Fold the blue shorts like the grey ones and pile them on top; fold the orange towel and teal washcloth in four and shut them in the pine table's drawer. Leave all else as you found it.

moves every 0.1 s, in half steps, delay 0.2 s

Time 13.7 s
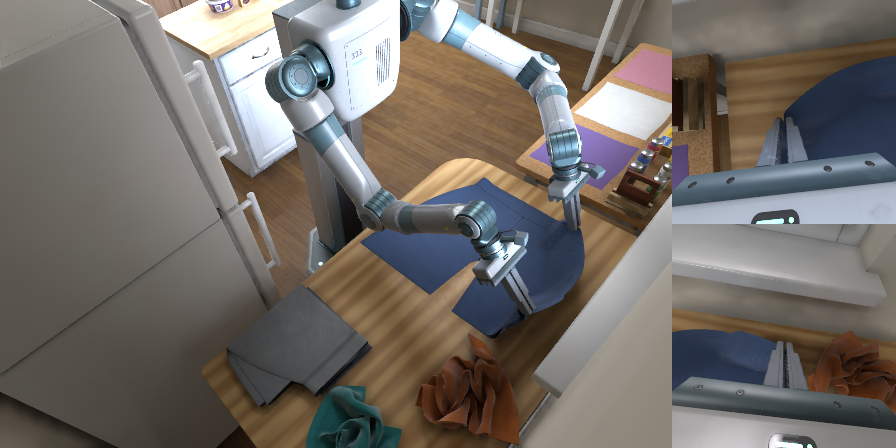C550 R586741375547574452428500430004e502735457 L641756446528591470428500431010e631696550

R449442549493500496500 L475468526488500490500
R449444549493500496500 L476470524488500490500
R457452543495500496500 L478474523490500491500
R465464533497500497500 L480480517494500494500
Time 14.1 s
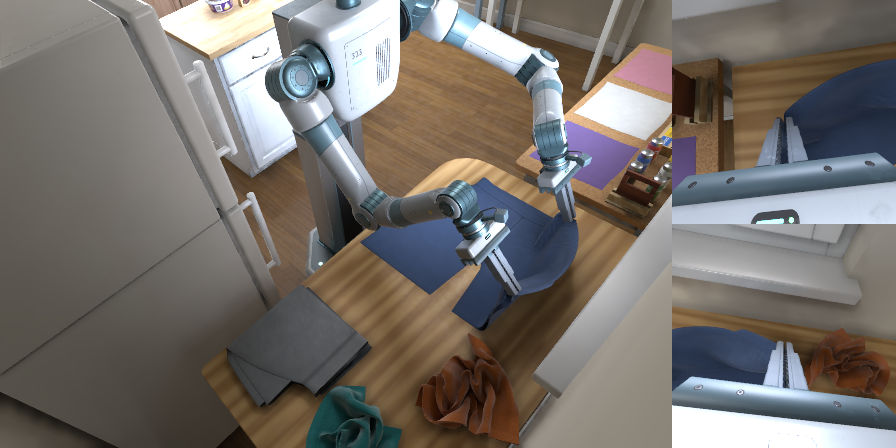C550 R578731383549571449428500430004e498739461 L638751450533587465428500431010e632696557

R477478520 L488488511
L492494506499500498500
hold
hold
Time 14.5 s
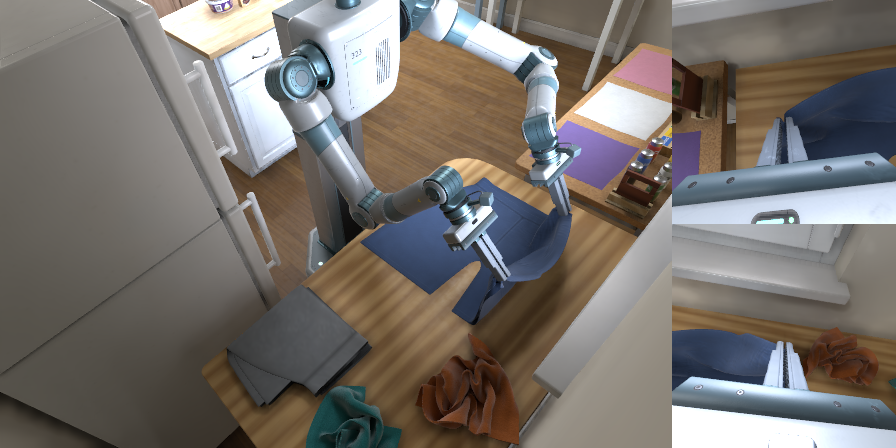C550 R574727388550569448428500430004e497740463 L636749452536585462428500431010e633697559

hold
hold
hold
hold
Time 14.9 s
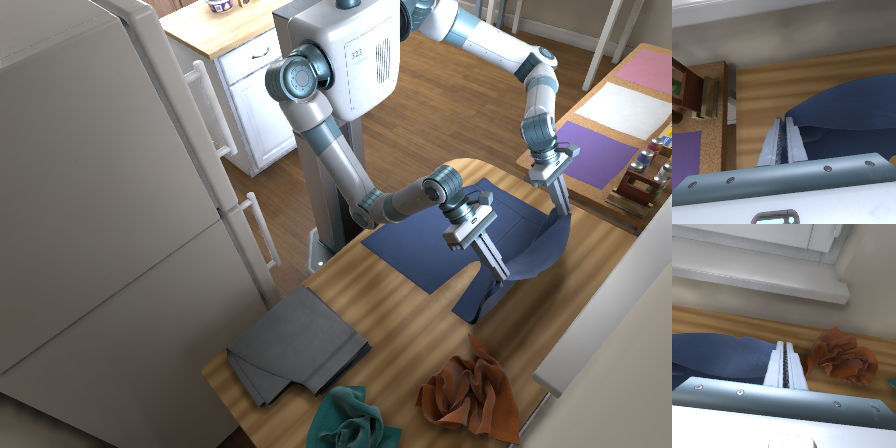C550 R574727388550570448428500430004e497740463 L636749452536585462428500431010e633697559

hold
hold
hold
hold
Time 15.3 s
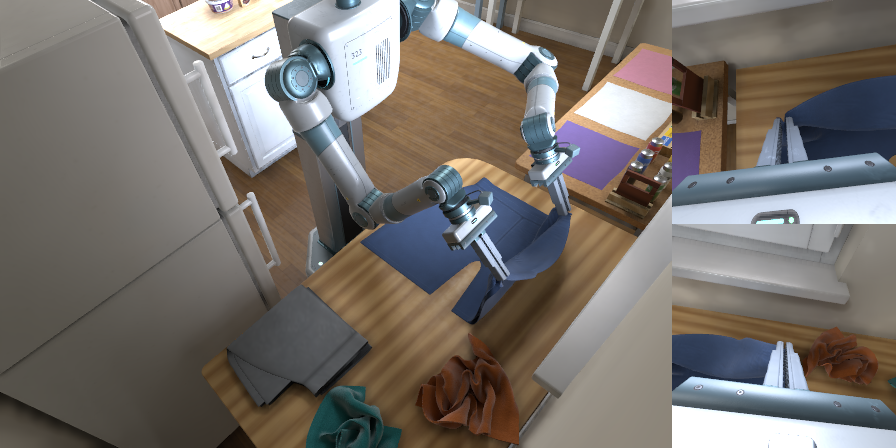C550 R574727388550570448428500430004e497740463 L636749452536585462428500431010e633697559

hold
hold
B496500500
B486500500
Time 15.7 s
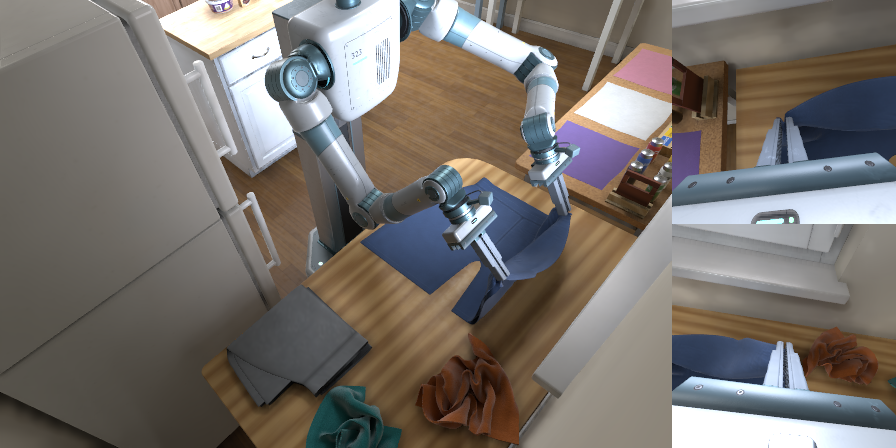C550 R574727388550570448428500430004e497740463 L636749452536585462428500431010e633697559

B472500500
B459500500
B449500500
B442500500
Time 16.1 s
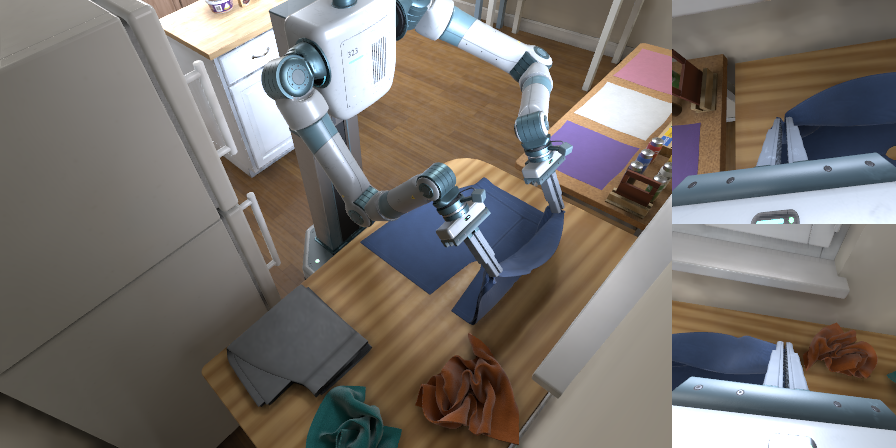C550 R569727393550570448428500430004e493740467 L631750457536585462428500431010e629697564

B439500500
R501500498 B439500500
B443500500
B451500500
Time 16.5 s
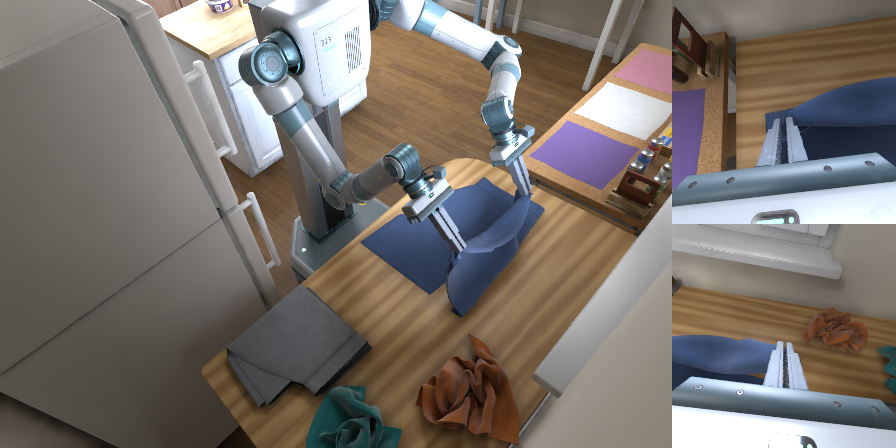C550 R549727414550569448428500430004e471740490 L610749478536585462428500431010e608697586

B461500500
B473500500
B487500500
hold
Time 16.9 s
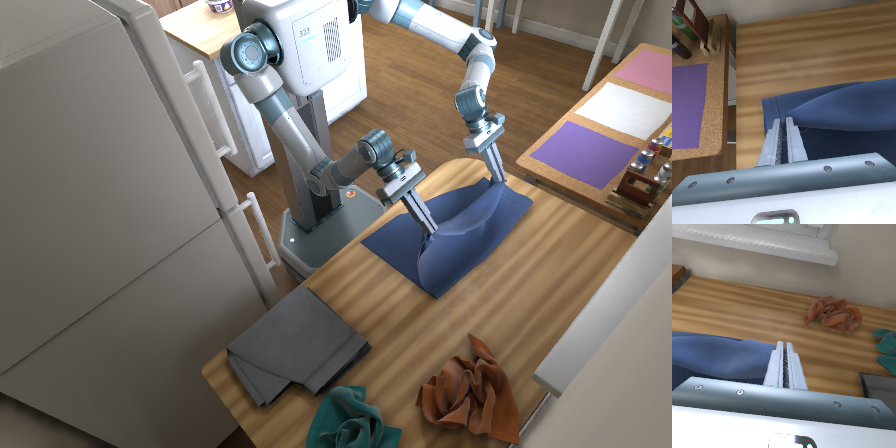C550 R536726427550569448428500430004e459740502 L598749491536585462428500431010e595697598

hold
hold
hold
hold
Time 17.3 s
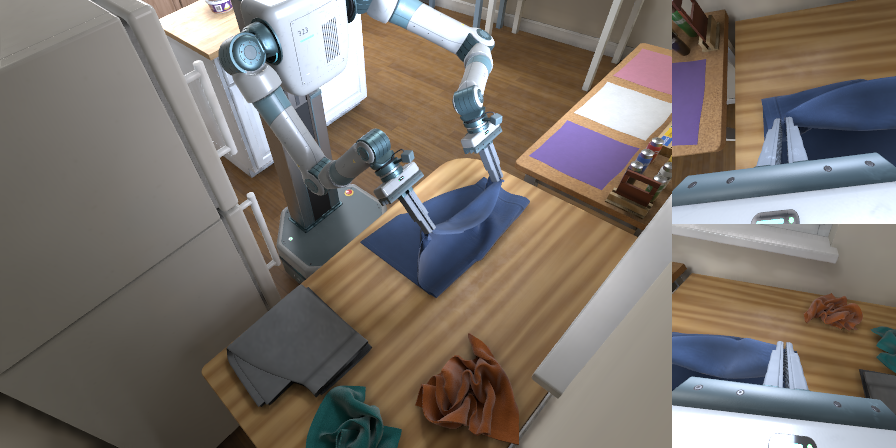C550 R537727426550570448428500430004e459740503 L598750491536585462428500431010e595697599

hold
hold
hold
hold
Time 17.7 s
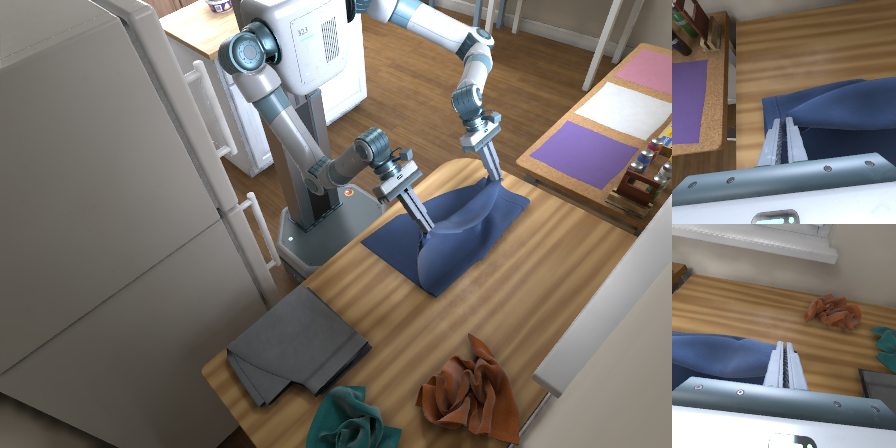C550 R536726427550569448428500430004e459740503 L597749492536585462428500431010e595697599

hold
hold
hold
hold
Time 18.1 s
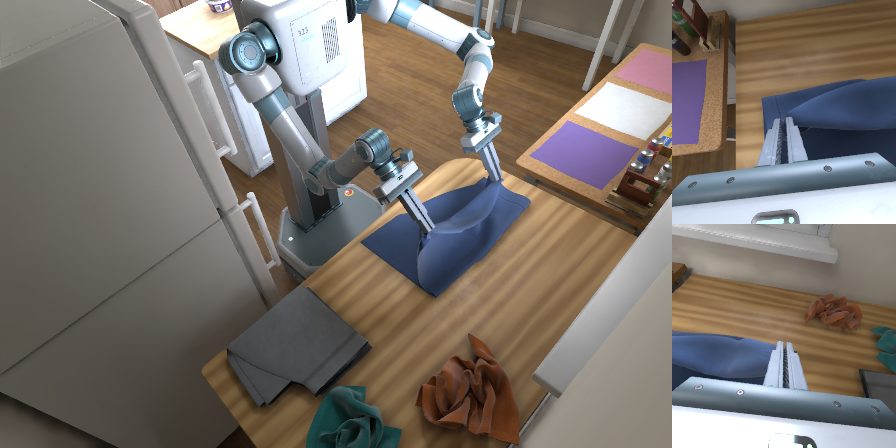C550 R536727427550569448428500430004e459740503 L598749491536585462428500431010e595697599

hold
hold
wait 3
R489502509499500498500 L494498505497500497500
R477506520495500494500 L493500508495500494500
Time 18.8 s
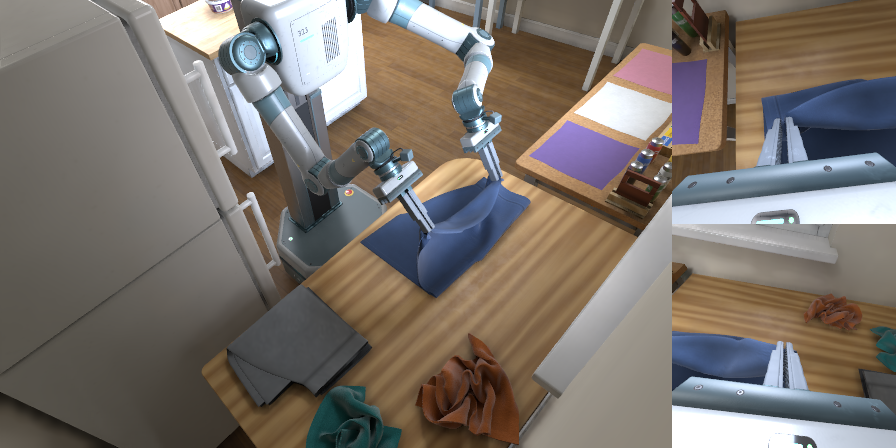C550 R536727427550569448428500430004e459740503 L598749491536585462428500431010e595697599

R460514534492500491500 L489502515490500491500
R449518545489500488500 L488504519488500486500
R441524551487500488500 L485506523484500485500
R440528553485500487500 L485508523484500483500
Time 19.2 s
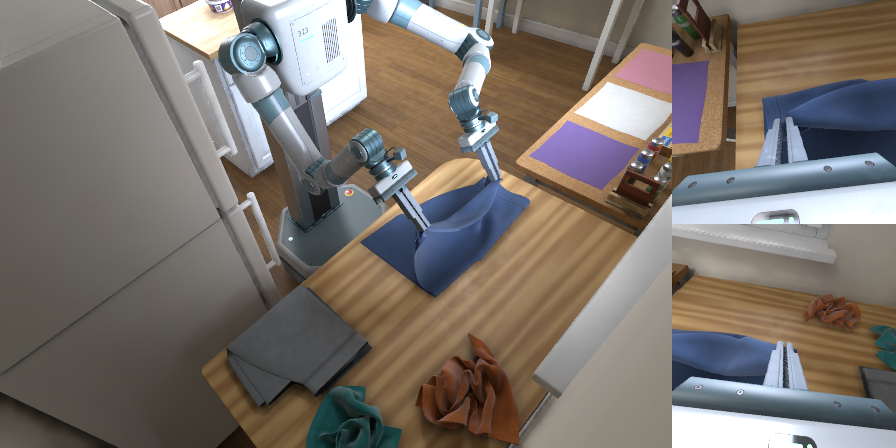C550 R532728431552567446428500430004e455743506 L597750493539583459428500431010e595698601

R442532551485500487500 L485510521484500485500
R445534550486500485500 L485512521484500485500
R446536548486500485500 L485514521484498485500
R447538549486500485500 L483514520482500482500
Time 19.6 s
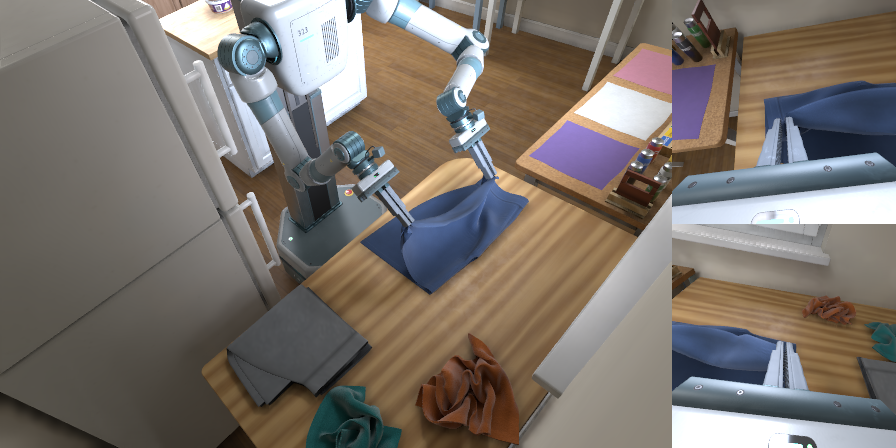C550 R523733439556558441428500430004e441751519 L595751496546575452428500431010e593703607

R449540549486500485500 L484516518482500482500
R452542548486500485500 L484516518482500482500
R452546546484500485500 L484518518484500485500e480528532
R452552546484500485500 L484522518484500485500e481528530
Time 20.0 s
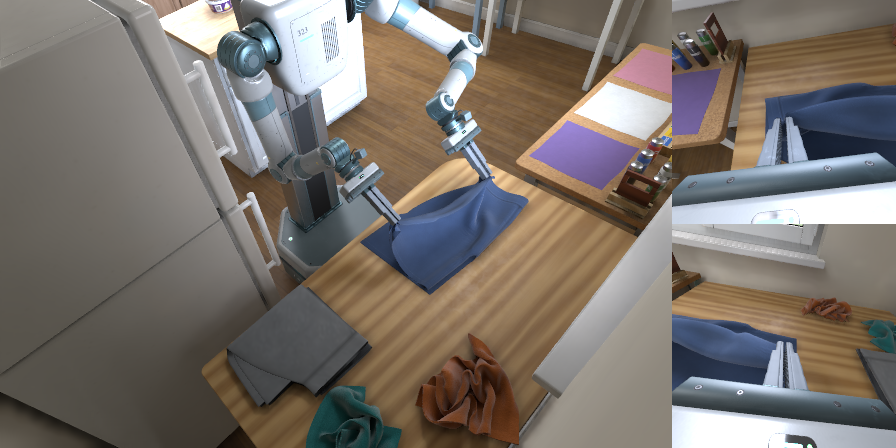C550 R514741448561547437428500430004e419755538 L592755500553564445428500431010e589710615

R455556545482500482500 L484526518484500485500
R457558543482500482500 L487528517484500483500
R461560538482500482500 L487528515484500483500
R464562535484500485500 L487528515484500483500
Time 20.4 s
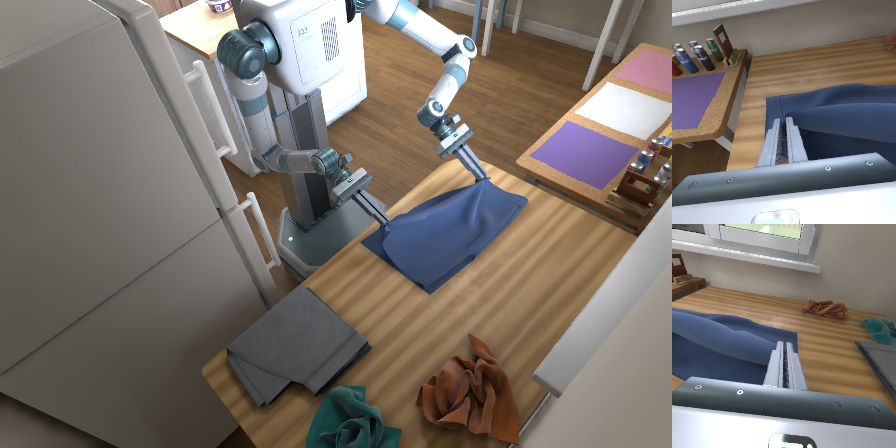C550 R508748454565537433428500430004e406754550 L590758502558555440428500431010e587713619

R467566532486500485500 L488530513482500484500
R470566529487500488500 L488530511484500485500
R476560524490500491500 L489528509485500487500
R482548518492500493500 L491520508489500488500
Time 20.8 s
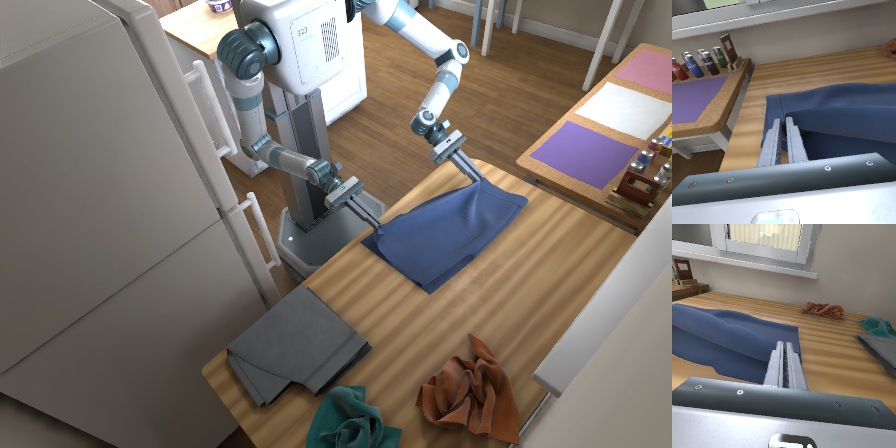C550 R502760461568524430428500430004e394749565 L588764505563542435428500431010e580720625

R489530509 L494514505
hold
R496504501
hold
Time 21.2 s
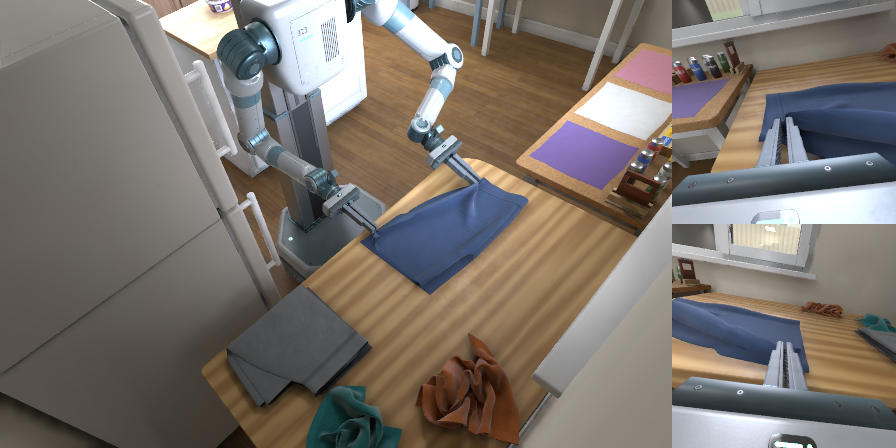C550 R500767463568519429428500430004e393748569 L587767506565536433428500431010e577724626

hold
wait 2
R506484494 L501488496
R515466484502500501500 L507476490501500502500
R528440471503500503500 L514462481503500503500e522478482
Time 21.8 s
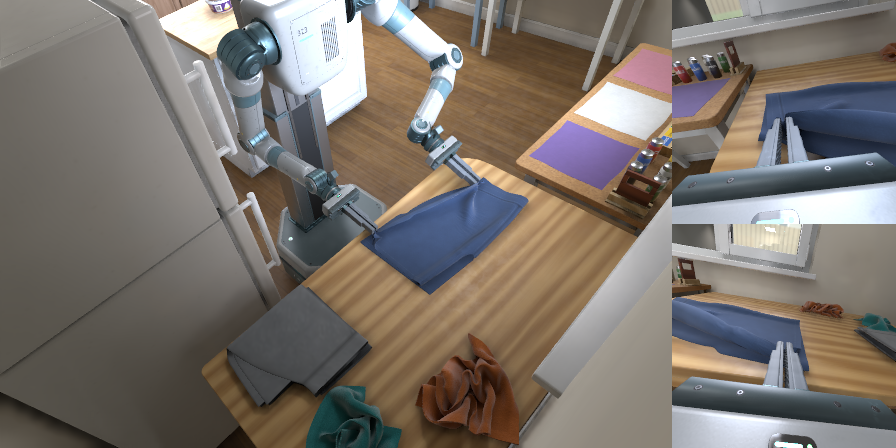C550 R500767463568519429428500430004e393748569 L587767505565536433428500431010e577724626

R539422462505500504500 L520452475505500504500e528472475
R546410453506500506495 L524446470505500504500e530468471
R549408450506500506500 L526444468505500506500e528468471
R551408449506500506500 L528444469e528468471
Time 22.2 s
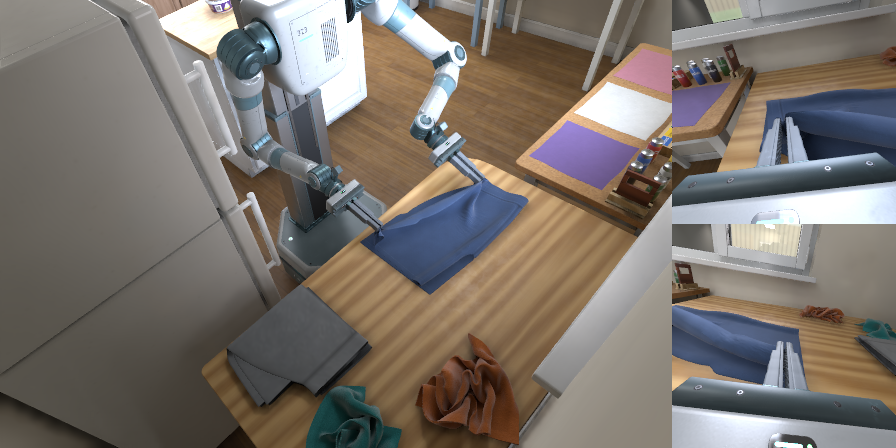C550 R505758458568522430428500430004e395750564 L590761502564538433428500431010e580721624

R553410449506500506500 L529444467503500503500
R554414445506500506500 L529446467505500504500
R555416444506500506500 L529448465505500506500
R555420442506500506500 L530450463505500506500
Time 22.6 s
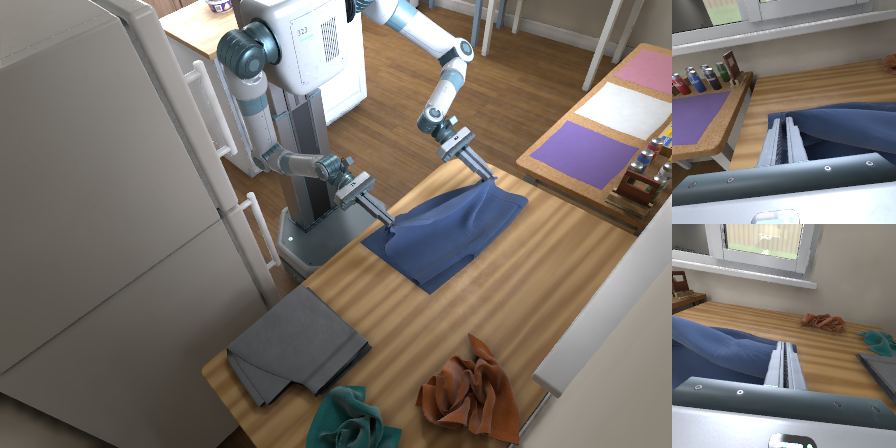C550 R515741448567527431428500430003e410755547 L596752496563542434428500431010e585715618

R557422442506500506500 L530450463
R558426440506500506500 L530452463505500504500
R560428439506500506500 L532452464505500506500e522464461
R562430435506500506500 L534454462505500506500e523460459
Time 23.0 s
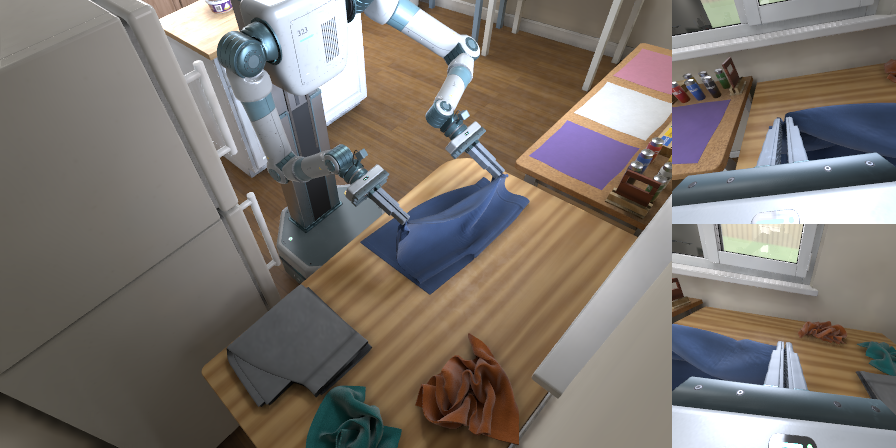C550 R525729438566532432428500430003e427755530 L601744490562545436428500431010e589710613

R564432434508500507500 L535456461505500506500
R565434432508500507500 L535458461505500504500
R565434432508500509500 L536458459507500504500
R567438431508502509500 L536458459506500506500
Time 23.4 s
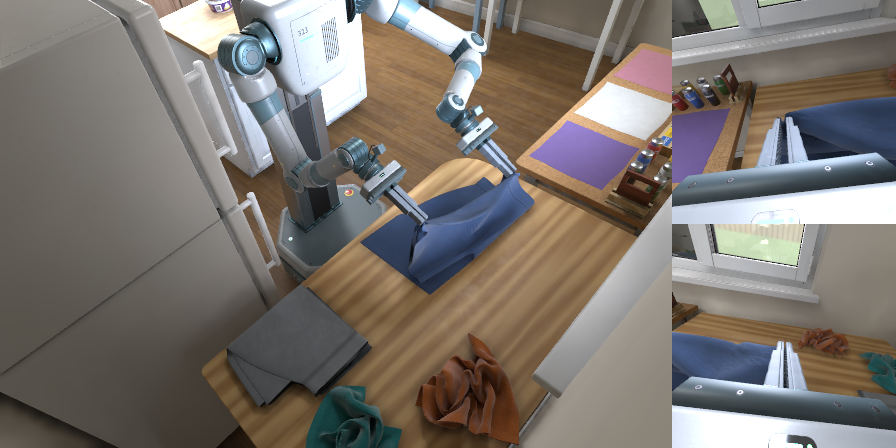C550 R535718427565538434428500430003e444749514 L607737484560549437428500431010e592704607

R565440430508502507500 L536460459
R559450438506500506500 L531466466505498506500
R544462451 L525474472
R525476472501500502500 L513482483
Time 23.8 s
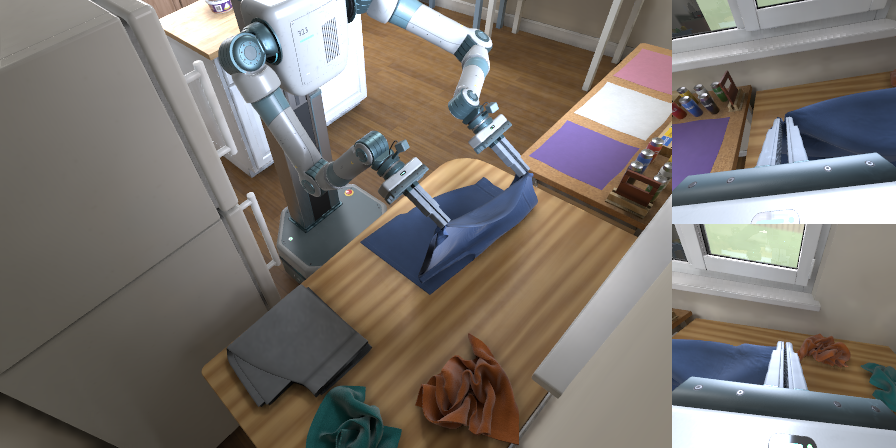C550 R547709416562544435428500431003e459739500 L613731477559553439428500431010e594698600

R510486486
R503492497500500500500
hold
R498498501
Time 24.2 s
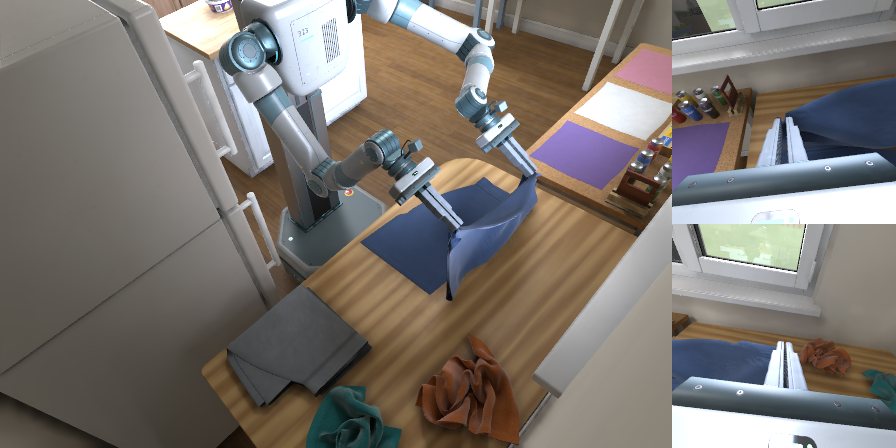C550 R550706412562545436428500431003e463735496 L615729474559554439428500430010e595697598

hold
hold
hold
hold
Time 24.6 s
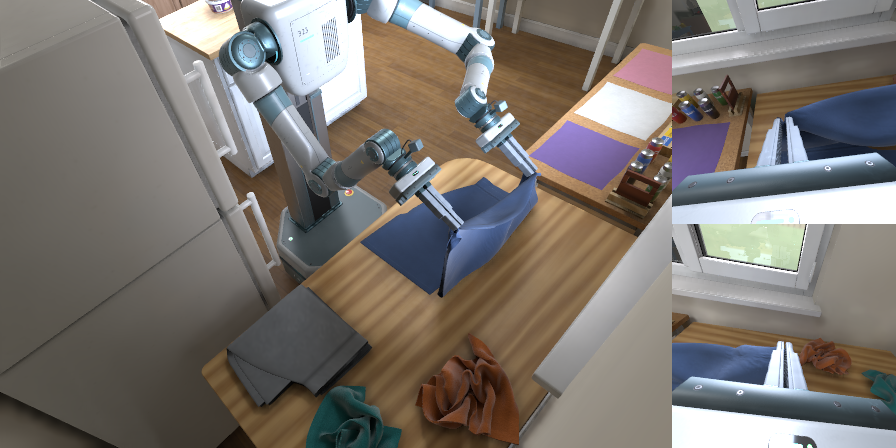C550 R550706412562545436428500431003e463735495 L615729474559554439428500430010e595697598

hold
hold
hold
hold
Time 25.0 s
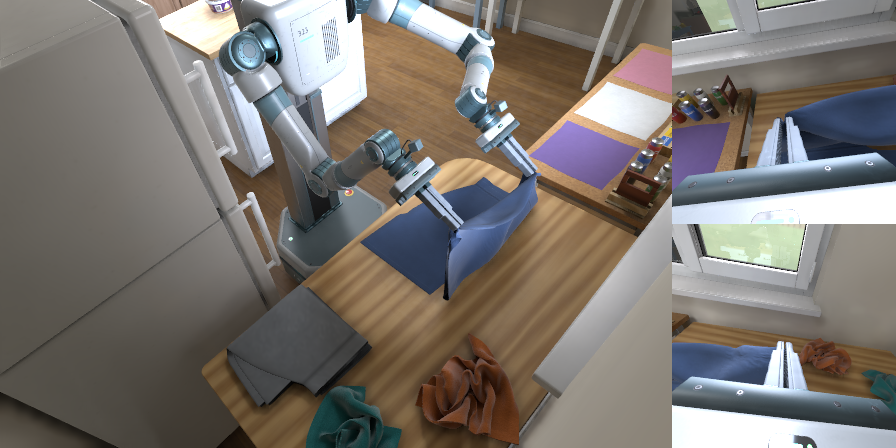C550 R550706412562545436428500431003e463735495 L615729474559554439428500430010e595697598

hold
hold
hold
hold
hold
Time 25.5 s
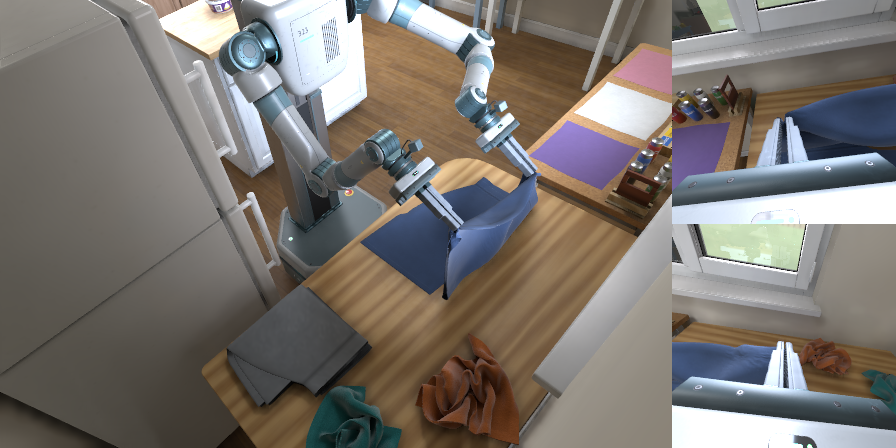C550 R550706412562545436428500431003e463735495 L615729474559554439428500430010e595697598

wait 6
R491504510 L494502506e502496501
R482514518499500498500 L488508511
R468528530497500497500 L482514519499500498500
R459536540495500494500 L474520523
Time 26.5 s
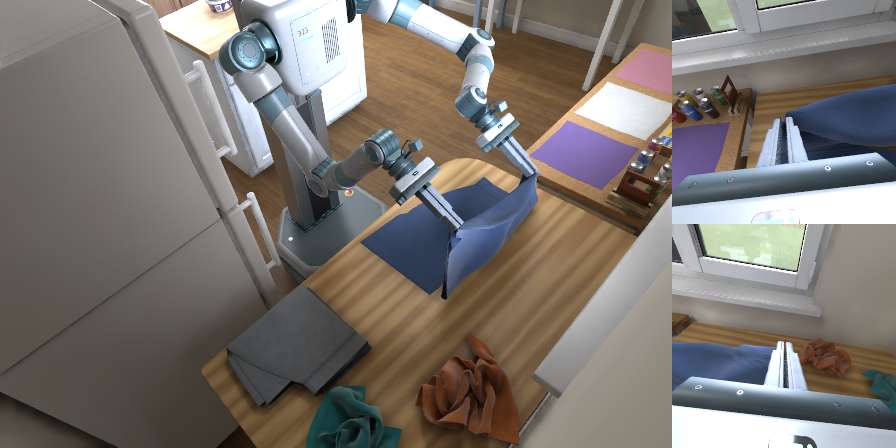C550 R550707412562545436428500431003e463735496 L615730475559554439428500430010e595697598

R452544546494500494500 L470524529497500497500
R450546547494500494500 L470526529497500497500
R450548547494500494500 L472528531497500497500
R450548547494500494500 L472528529497500497500
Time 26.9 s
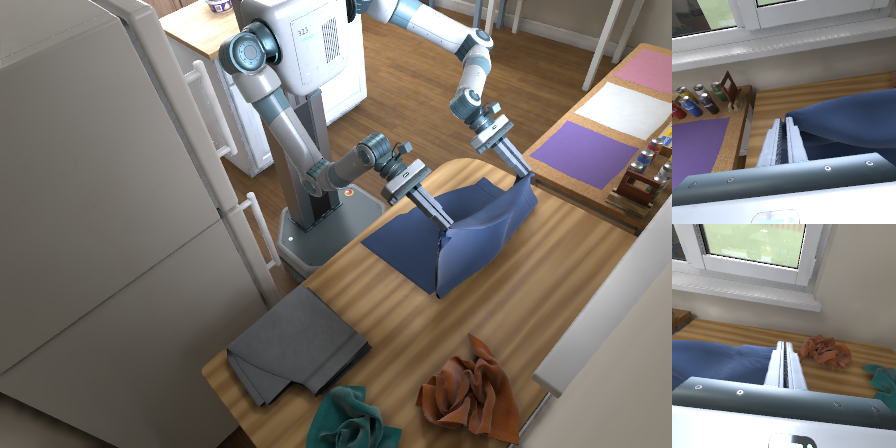C550 R544713419563542435428500430003e453744505 L611733479559552439428500430010e594700602

R450550547494500494500 L472530529497500497500
R450550547494500494500 L473530527497500495500
R450550547495500494500 L472530529497500495500e489522524
R450548547495500494500 L473528527495500494500e489522524
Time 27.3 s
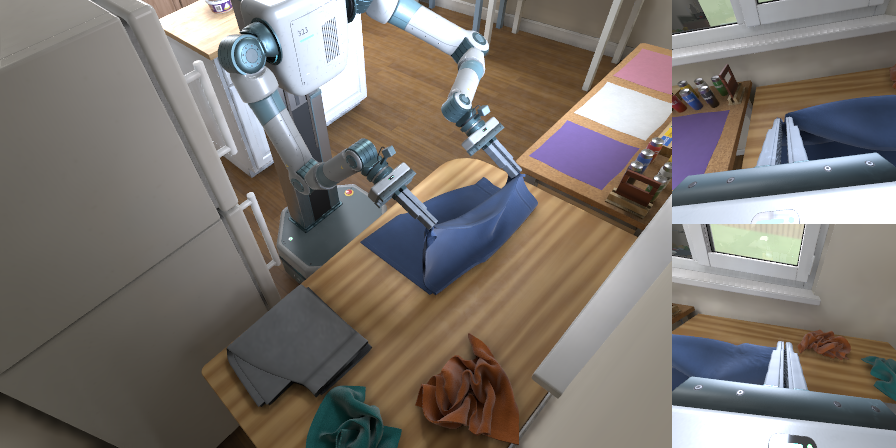C550 R536721427564537433428500430003e441750517 L607739483560550438428500431010e592705607

R449548549495500494500 L472530529495500496500e488522526
R449550549494500494500 L473530527495500496500
R449550549494500494500 L474530530495500494500
R450550547494500494500 L475530528495500494500
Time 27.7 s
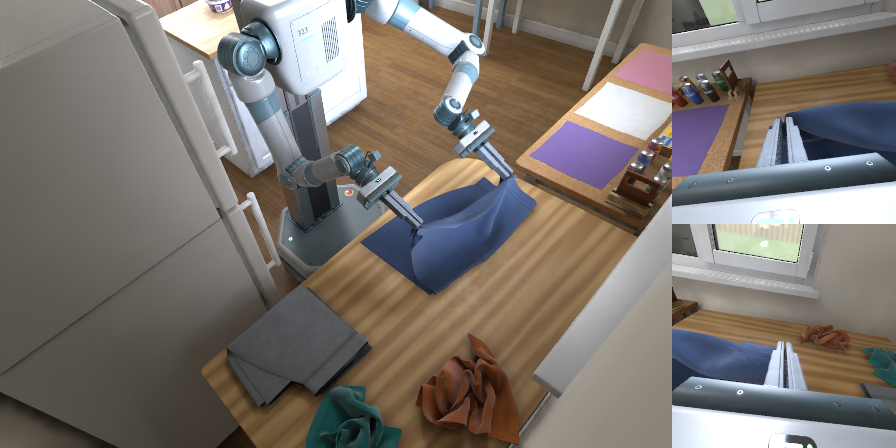C550 R529729433565534432428500430003e432753525 L603743487561548437428500431010e590707610

R451552546494500494500 L475532528495500494500
R452552546494500494500 L475532526495500496500
R453554544495500494500 L475534526495500496500
R456556543495500494500 L476534524495500494500
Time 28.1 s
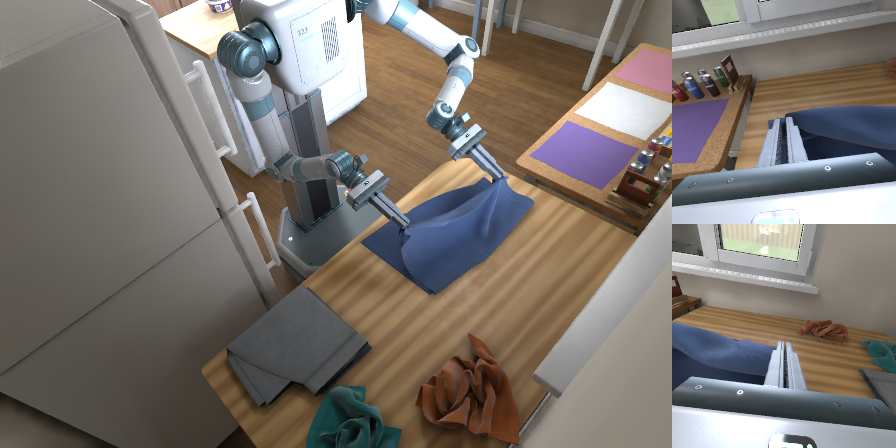C550 R520738442567529431428500430003e416755541 L599749492562544435428500431010e587713616

R459558540495502494500 L478534523495500494500e482522518
R459562538495502496500 L479536521495500494500e483520516
R462564536 L482538519
R462566536497500497500 L481542521497500497500
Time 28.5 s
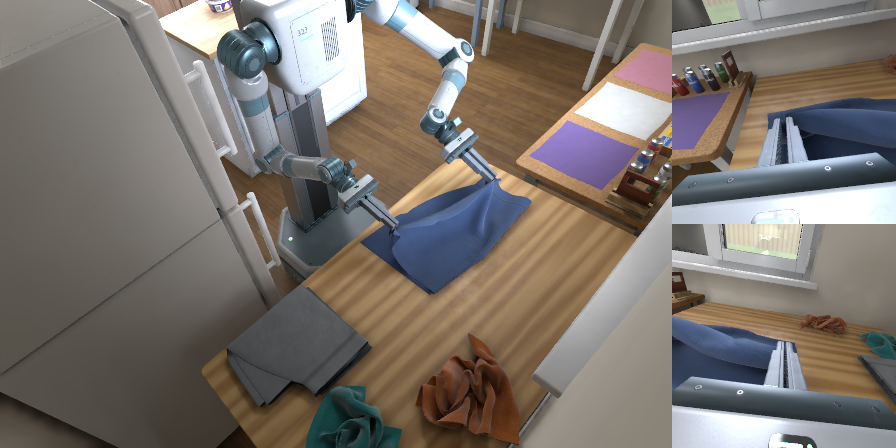C550 R513748449567525430428500431003e406754552 L596755496563541434428500431010e584717619

R464568535497500497500 L483542520497498497500
R465568531497500497500 L484542518497498497500
R472560525497500497500 L485534514497500497500
R477550520 L488528511497500497500
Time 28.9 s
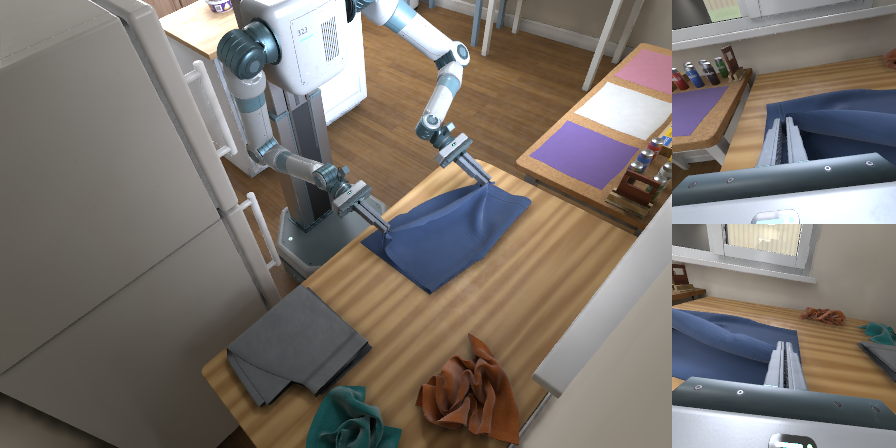C550 R508759455567522430428500431003e399751561 L593762500564538434428500431010e580721622

R486530512
hold
hold
R498500501
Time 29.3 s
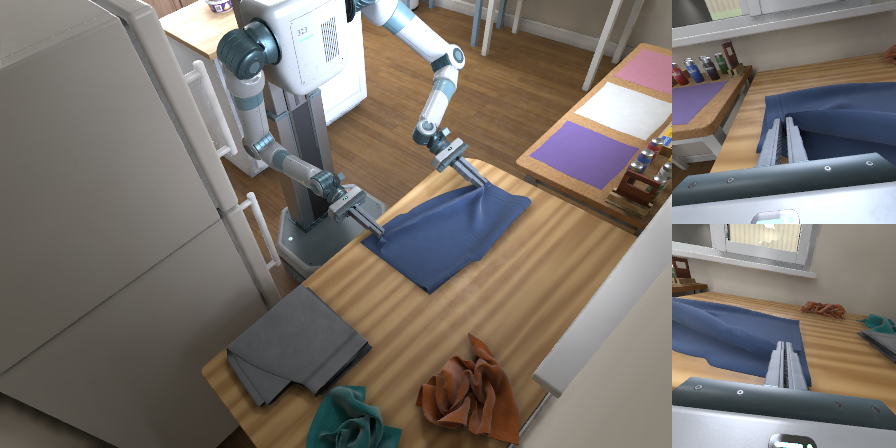C550 R505766458568521429428500431003e397750564 L592767501565536433428500431010e578723623

hold
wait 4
R493500496500500500522 L503498505500500500515
R487500494500500500534 L505498510500500500528
R484498491 L508498515
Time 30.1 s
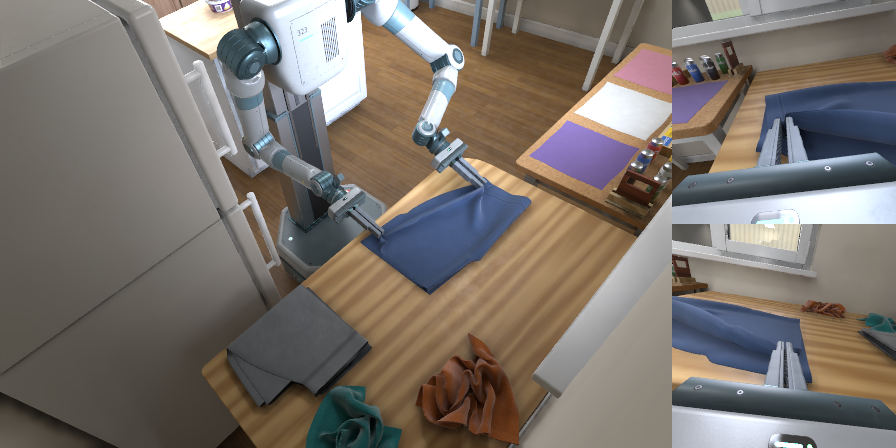C550 R504767458568521429428500431003e397750564 L592767501565536433428500431010e578723623

R484498491500500500513 L508498515500500500512e509490511
R483498488 L508498515
R482498490 L508498515
R477498501 L498498520
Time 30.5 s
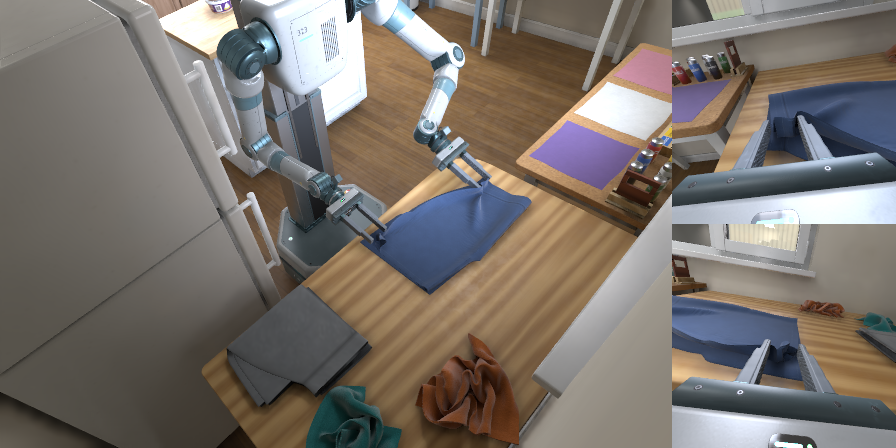C550 R502767457568521429428500431050e395750563 L593767503565536433428500431050e578722625

R472498517502500501503 L484498526500500500503
R460496534505500504500 L468496536502500501500
R454492542506500506500 L459494544e495500530
R451488544508500507500 L456490547502500501500e497498530
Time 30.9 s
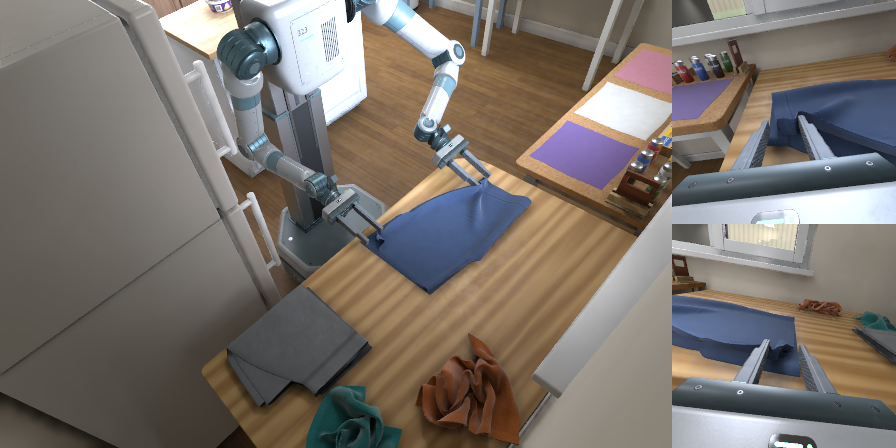C550 R498767458568522430428500431053e391748564 L592767508565537433428500431053e579721629

R456486541508500509504 L457486545503500503504
R462480536511500512500 L458480542506500506500
R467472532514500515500 L461474540510500509500
R473460525516500515500 L464462537512500510500
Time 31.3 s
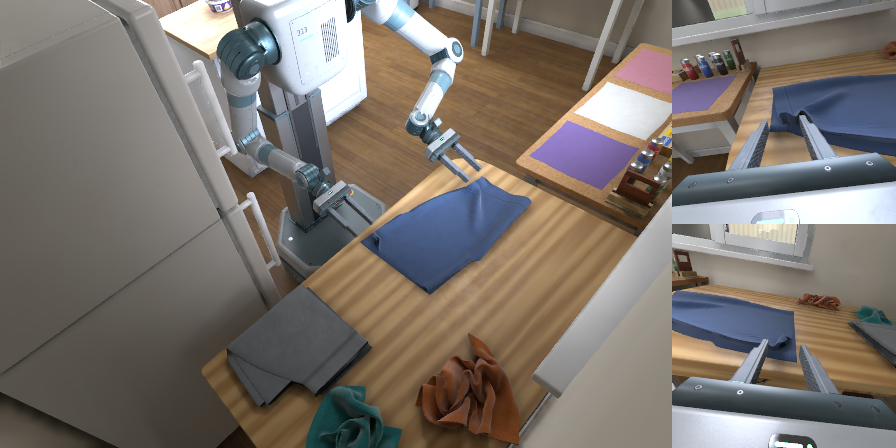C550 R491765465566529431428500431057e383745569 L585765515564539434428500431057e579721634

R477454522516500515503 L467452534511500512503
R483454516515500513500 L473450525510500509500e518478503
R488460511511500512500 L480456519508500507500e517480499
R494474506508500507500 L486472510505500504500e512486495
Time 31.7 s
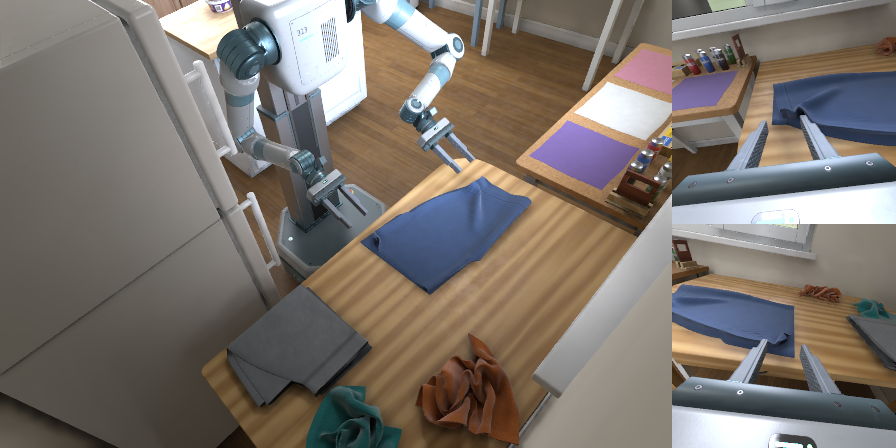C550 R487759469563540434428500431060e381744569 L580759520561546436428500431060e580719636

L492484506e507494498
R498494501
hold
hold
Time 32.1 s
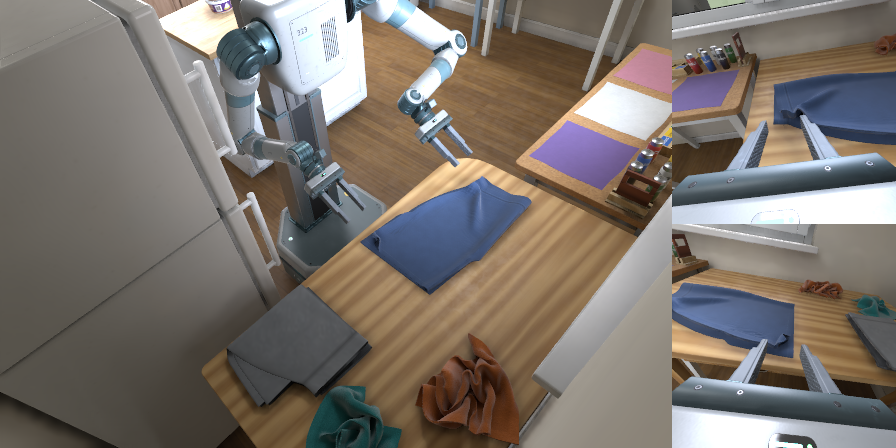C550 R486755470562545436428500431060e382745567 L578755522560549437428500431060e582716636

hold
R516500501501500502490 L498500480503500503490
R539502502505500506470 L496502457506500506470
R569504500508500509500 L499504427511500512500
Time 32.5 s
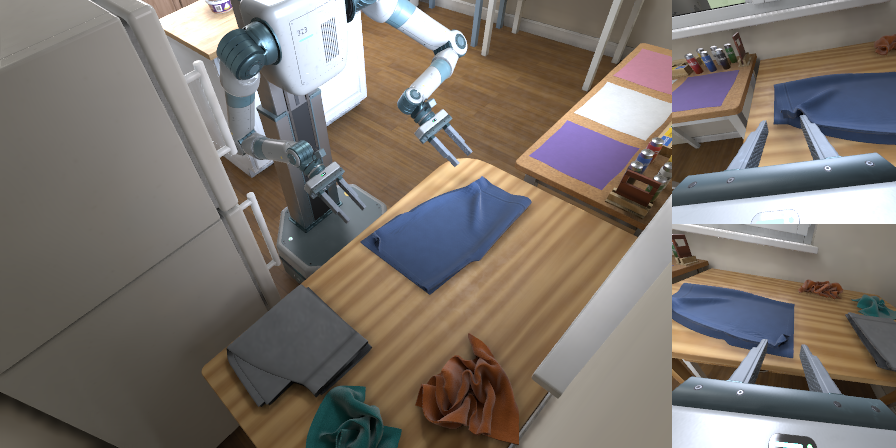C550 R486755470562545436428500431060e382745567 L578755522560549437428500431060e582716636

R590508498513500512480 L504508405516500515480
R602510494515500513500 L507510394519500518500e511494382
R603514490515500513497 L510512392519500518497e509490381
R598522482 L517520396514500515500e503490394
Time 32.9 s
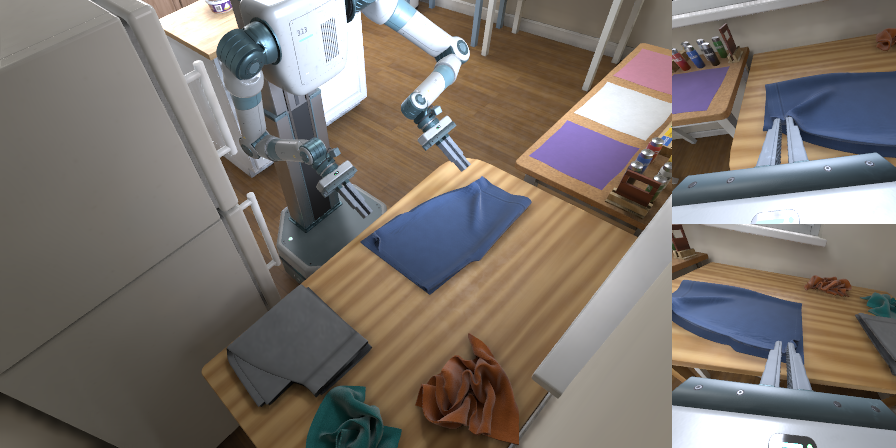C550 R500757469559553438428500431010e401751563 L579757508556559442428500431010e583718621

R591532476506498506495 L521530404508500509495e493498412
R575536475 L522536421e488504436
R557536478e534508456 L521536439e489506455
R528532483500500500500e507508464 L516532469
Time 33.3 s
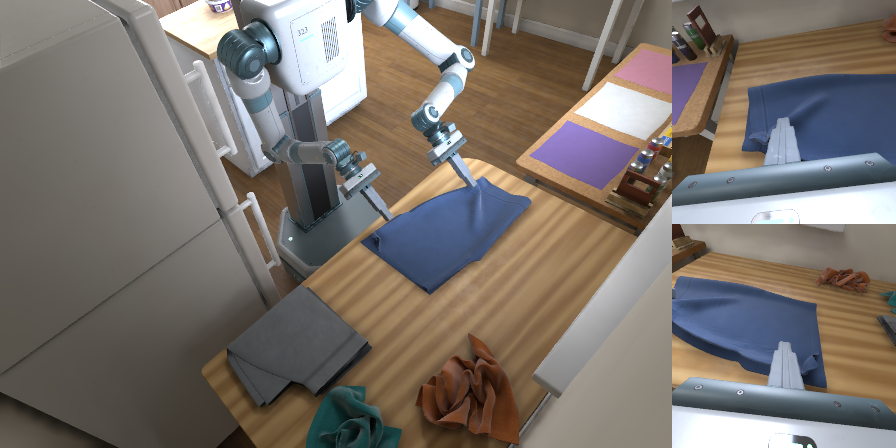C550 R516761466556558441428500431000e418753557 L583761492552566446428500430000e582717605

R502528486 L510526495
R481528488 L509526517
R466530488 L512528531
R459524485 L516526538
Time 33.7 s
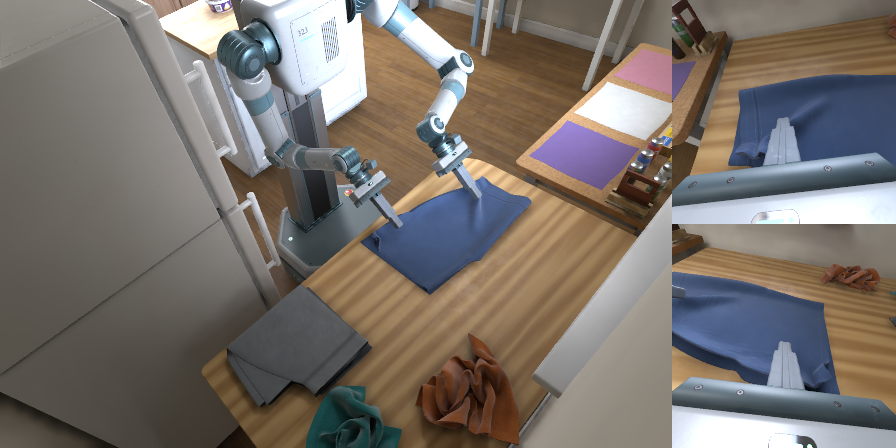C550 R518767463556558441428500431000e417754553 L585767489552566446428500431000e581718604

R454518486 L517518541
R450508485 L522508544
R446504484 L521504546
R444502485 L525502549e515484546
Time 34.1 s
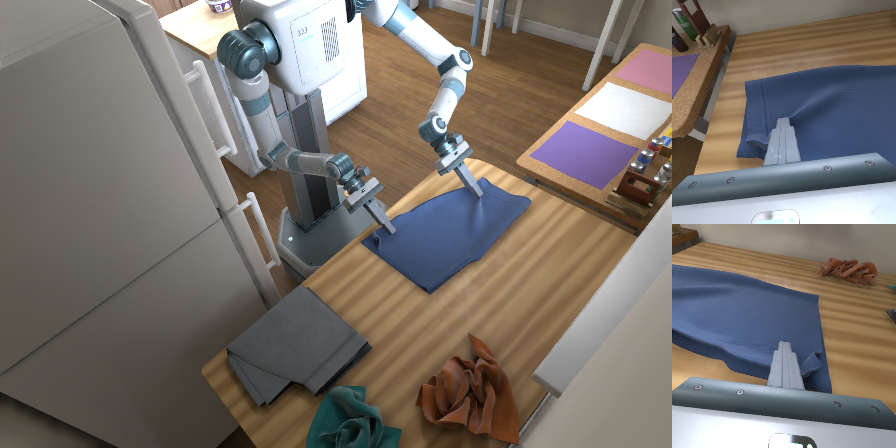C550 R512770460556558441428500431000e410754551 L588770495552566446428500431000e582718611

R444500485 L523500549e517482547
R444500485 L525498549e517480547
R446500486 L523498549e513482548
R446498486 L521498548e511482547
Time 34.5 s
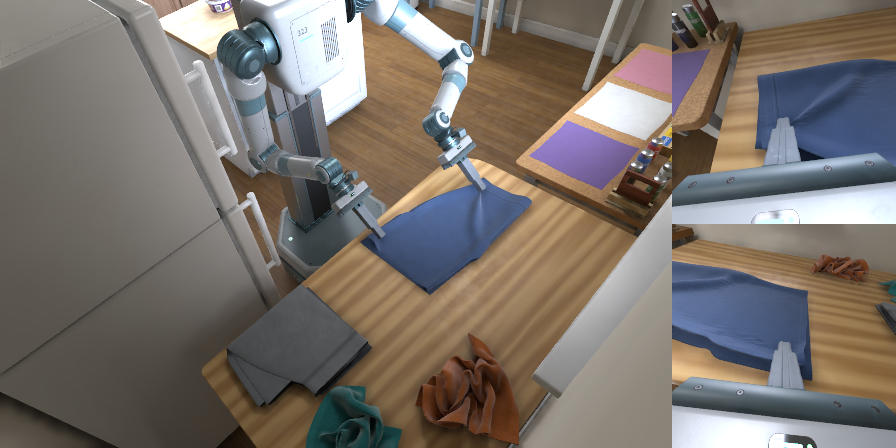C550 R503771458556558441428500431000e401754549 L592771503552566446428500431000e585716619

R446498486 L521500548e511482547
R444498485 L521498548
R446498484 L521498548
R454498486 L519498541
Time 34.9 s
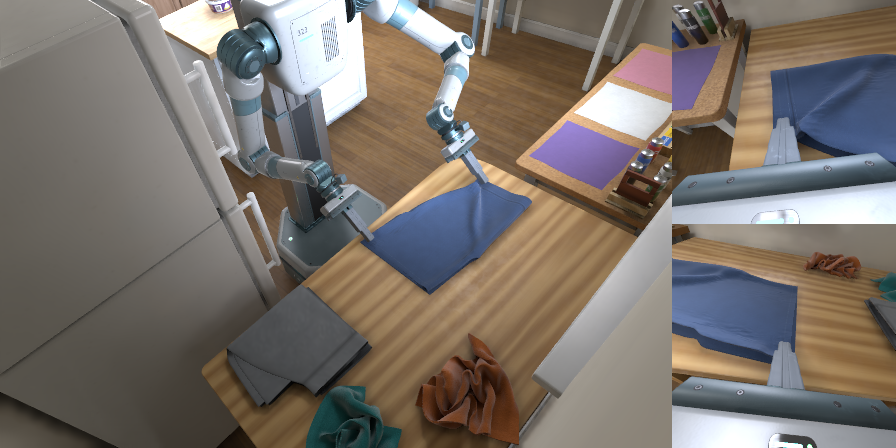C550 R495771456556558441428500431000e395752548 L596771510552566446428500431000e586713625

R464496489500500500510 L515494532500500500510
R474480490500500500508 L513476519500500500508
R484460491500500500511 L517456507500500500520
R495436494503500503500 L519432487503500503500
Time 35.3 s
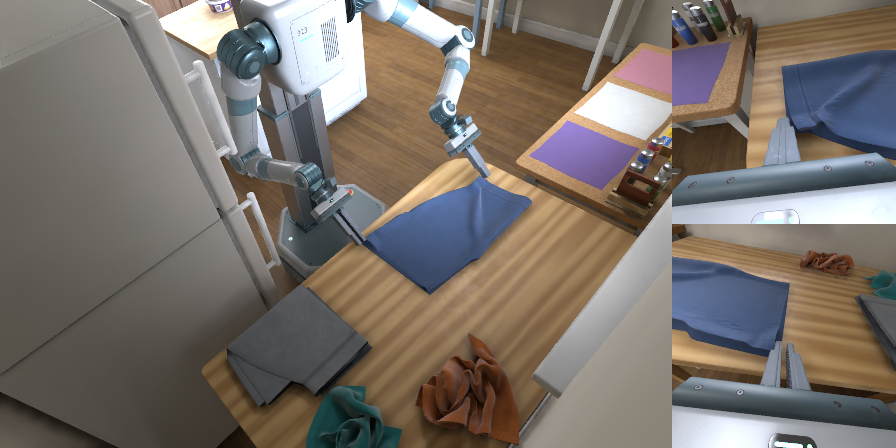C550 R488770454557558441428500430009e387751546 L599770516552566446428500431000e587711632

R512420502506500506513 L519420466508500507533e536454459
R537418517511500512500 L510418438514500510500
R559426533514500515507 L501424415515500513522
R569442540515500513500 L491442407515500513500
